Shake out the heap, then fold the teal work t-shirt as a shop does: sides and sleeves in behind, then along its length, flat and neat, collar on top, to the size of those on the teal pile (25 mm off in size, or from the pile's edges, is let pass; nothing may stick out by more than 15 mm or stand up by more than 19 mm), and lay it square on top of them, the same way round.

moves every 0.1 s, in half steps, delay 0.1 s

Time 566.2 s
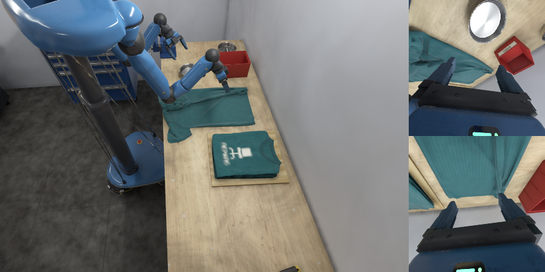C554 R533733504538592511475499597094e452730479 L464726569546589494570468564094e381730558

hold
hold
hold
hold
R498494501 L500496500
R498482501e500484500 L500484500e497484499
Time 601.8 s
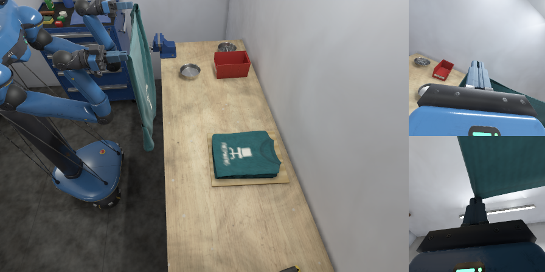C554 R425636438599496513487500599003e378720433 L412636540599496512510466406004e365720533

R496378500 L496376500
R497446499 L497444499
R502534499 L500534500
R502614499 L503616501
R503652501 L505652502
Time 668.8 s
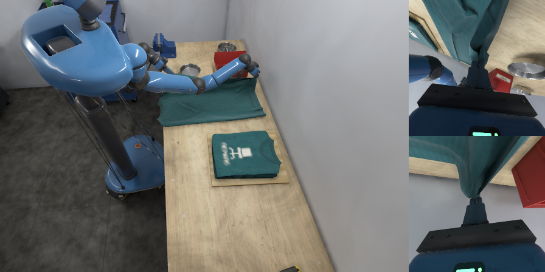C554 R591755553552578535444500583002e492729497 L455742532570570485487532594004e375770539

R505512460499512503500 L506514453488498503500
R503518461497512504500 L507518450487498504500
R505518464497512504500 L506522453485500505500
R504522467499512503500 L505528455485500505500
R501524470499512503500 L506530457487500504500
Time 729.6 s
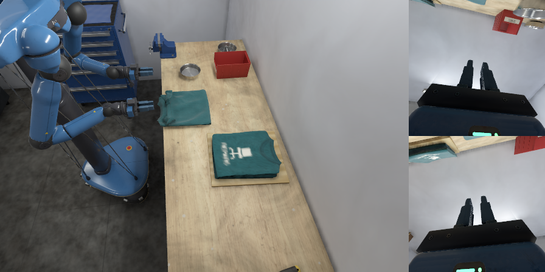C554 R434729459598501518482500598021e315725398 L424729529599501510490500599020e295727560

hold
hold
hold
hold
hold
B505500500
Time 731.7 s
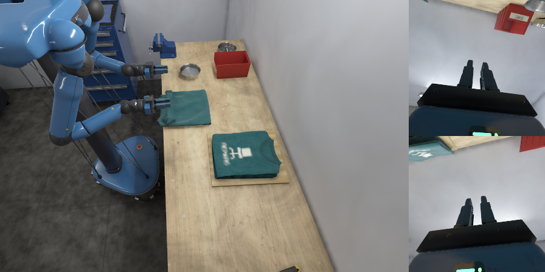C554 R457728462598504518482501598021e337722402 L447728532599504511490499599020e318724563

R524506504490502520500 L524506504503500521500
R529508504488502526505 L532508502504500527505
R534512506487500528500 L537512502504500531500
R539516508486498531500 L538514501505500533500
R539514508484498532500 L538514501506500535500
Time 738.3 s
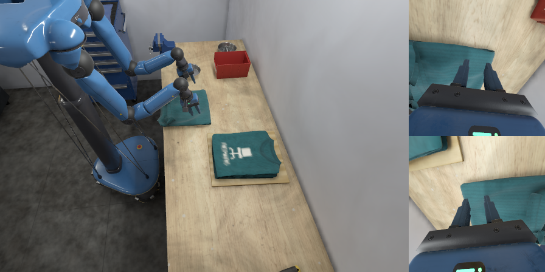C554 R488756469532595504406532492034e401733443 L480755533532595504593468518034e388733538

R425496497504516505496 L426496489495484504495
R425500497504518505500 L428502489494482505500
R428504497504520505500 L429504490493480504500
R444506499504516503500 L443504492495484503500
R460506500504512503500 L460504495496488502500
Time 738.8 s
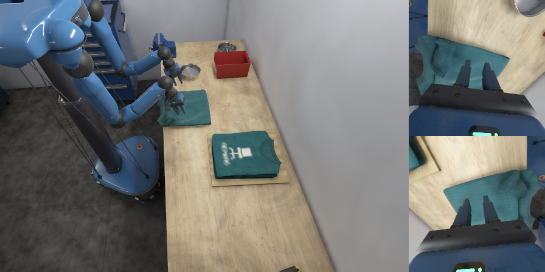C554 R468754469528596503404528507030e387737439 L460754530528596504590472533029e374736539

R479504499 L479504497
R496500500
hold
hold
hold
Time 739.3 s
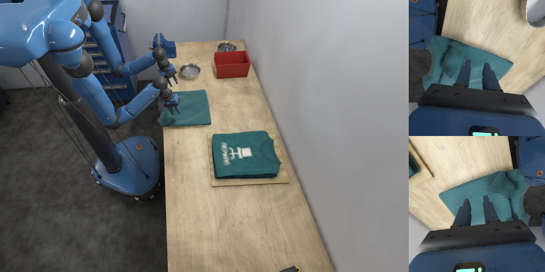C554 R462755468528596503405527513030e383737437 L454755529527596504588473538029e369737539

hold
R498500501
R498500501
hold
hold
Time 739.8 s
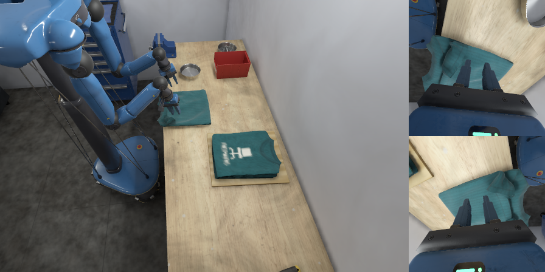C554 R462755469528596503405527513030e383737437 L454755529527596504588473538029e369737539

R497500499504506498500 L500500500496494497500
R497500499510512497497 L497500499495486494500
R496500500513516496500 L494498501493478490500
R496498502515522495500 L494498501490472489500
R496500502517524494500 L494500501489470487500
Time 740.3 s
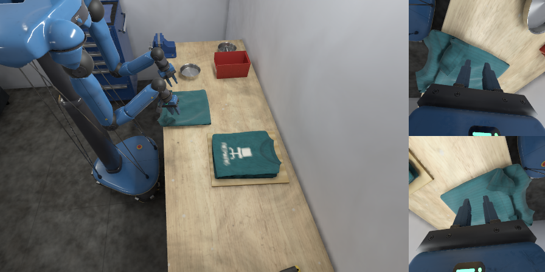C554 R462755469530595508407528524030e380737436 L453755529532595503581471550029e366737540

R496502502519524493500 L494502501489470487497
R496502500519524493500 L494502501489470487500
R496502500518524496500 L494502501490470489500
R496502500518524496500 L494500501489472487500
R498502501517522494500 L494502501489472487500
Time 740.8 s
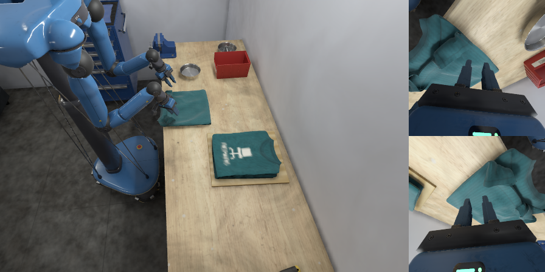C554 R461756469538591516417526550027e373737432 L452755529542591505560469574026e358737541

R496504502517518494500 L495502503488470488500
R496504502518516496500 L494502501487472486500
R496504500518512496500 L494504501487474486500
R494506501516508497500 L494506501487472486500
R494506501516506497500 L494508501484472486500
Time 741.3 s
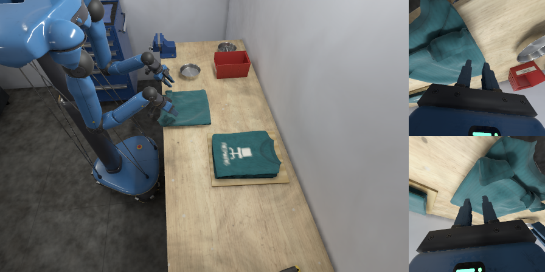C554 R459757469545585525428519566027e363736429 L450757530552585507530474592026e347736544

R494508501516506497500 L494508501484474486500
R494508501518506496500 L493510504484474486500
R494510501519506498500 L492512502484474486500
R494512501517506498500 L495514503487474486500
R496514502516506497500 L496514502486474485500
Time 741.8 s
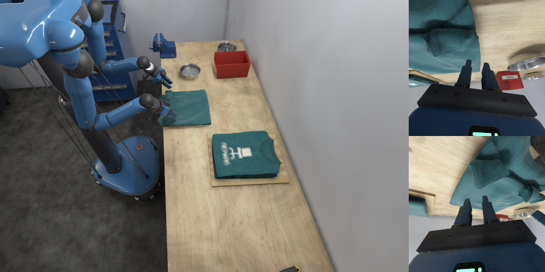C554 R458760469549579536432509573027e354734428 L448760530561578509503486599026e339734547

R496516502516506497500 L496516502484474486500
R498516501516506497500 L496520502485474487500
R498522501514504497500 L499524503488478488500
R498526501510504497500 L499526503491484491500
R498528501506502499500 L498528501496492495500
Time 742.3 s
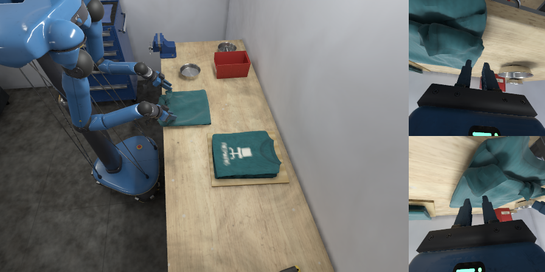C554 R457765470553573544435501576027e349733429 L448765531567573514482499598026e334733550

R500524500 L500524500
R500514500 L500514500
R500504500
hold
L500500500
R500500500 L500502500
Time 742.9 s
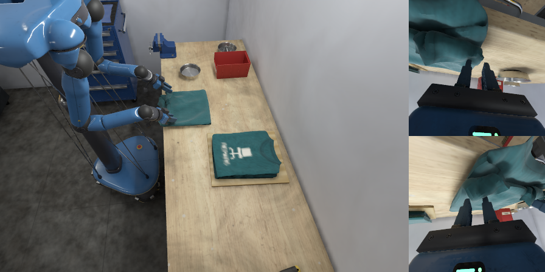C554 R457769470553572545436500577027e348732429 L448769531568572514480500598026e333733551

R500508500 L500508500
R500516500 L501514497
R500518500 L501516497
R500514500 L500514500
R500508500500500500497 L500508500
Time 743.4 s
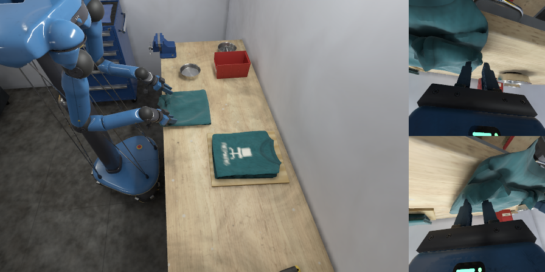C554 R457772470553572545436500577027e348732429 L448772531568572514480500598026e333733551

R500502500500500500509
hold
R500500500500500500490 L500500500500498500488
R500500500500500500490
hold
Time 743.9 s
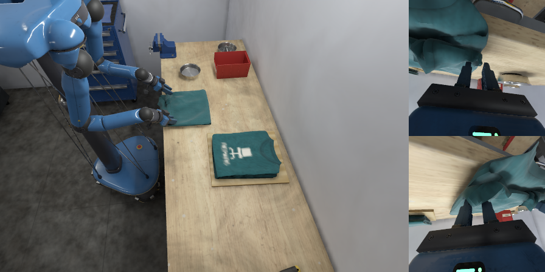C554 R457773470553572545436500577026e348732429 L448773531568572515479500598025e333733551

hold
hold
hold
R500500500500500500493 L500498500500500500493
hold
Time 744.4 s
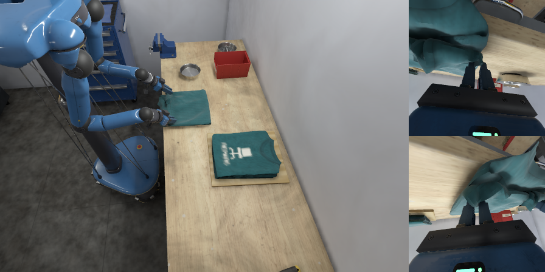C554 R457773470553572545436499577008e348732429 L448773531568572515479500598007e334733551

hold
hold
L498500501500500500495
R500498500
L500500500
hold
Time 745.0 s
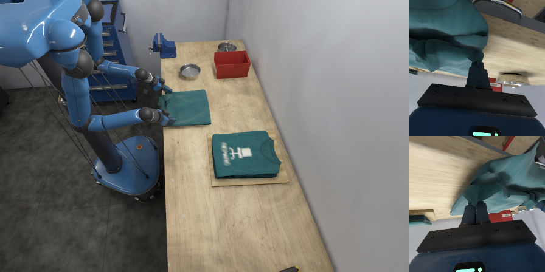C554 R457773470553572545436499577007e348732429 L448773531568572515479500598002e333733551

hold
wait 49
R502492499499506498500 L500492500499502498500
R504482498501512497500 L502482499
R505472496501518497500 L504474500499502498500
R505468493502522499500 L506468499501502497500
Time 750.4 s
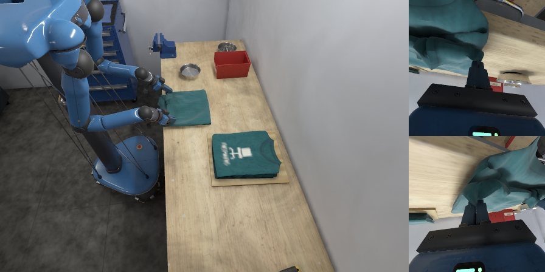C554 R458771470556571543439500580007e347732428 L448771531569571514480500598002e333733551

R508466494502524499500 L509464500501504497500
R511464495499524498500 L512464501
R513464496499524498500 L514466502500502500500
R515466495501524497500 L519466502502504499500
R520466495501524497500 L521466503
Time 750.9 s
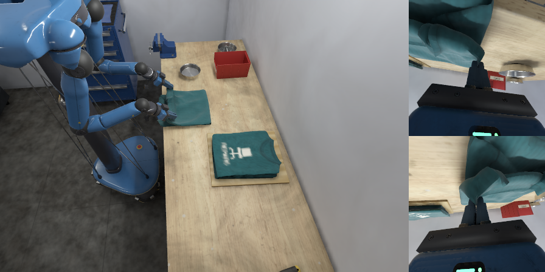C554 R460762468565570529458500591007e348732424 L451762531570570512482501598002e335733549

R522468496500524500500 L523466502499502498500
R525468497500524500500 L524468504499504498500
R527470496500524500500 L527470505
R522474496500520500500 L524474504502502499500
R517480498499514498500 L519480502502502499500
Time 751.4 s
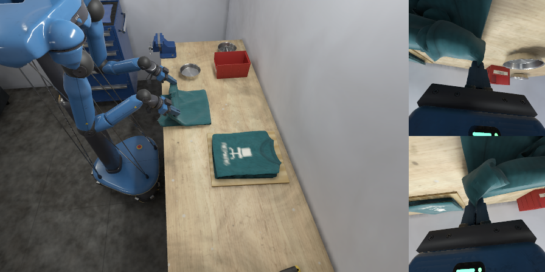C554 R466753467571569514480500598007e356735424 L457753532571570510486501599002e342735546

hold
R502498499
L498498501
hold
L500500500
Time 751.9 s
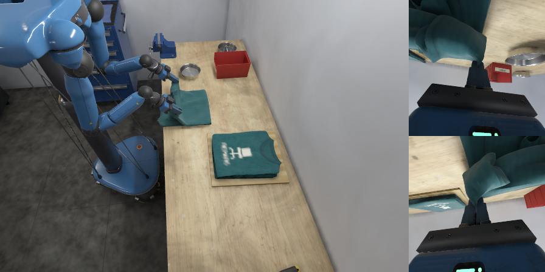C554 R469750467572569510487500599007e360735425 L460750532571569510486500599002e344736545

hold
hold
hold
hold
hold
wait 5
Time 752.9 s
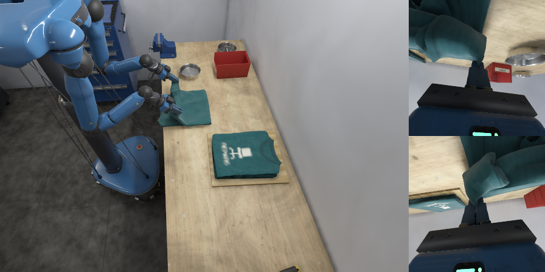C554 R469750467572569510486500599007e360735425 L460750532571569510486500599002e344736545

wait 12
R507488501501500497500 L509488500499500498500
R519474502502500495500 L519474502499500494500
R531460505501500493500 L529460506502500490500
R540450505501500488500 L539450508503500488500
R545448505502500486500 L544448508503500488500
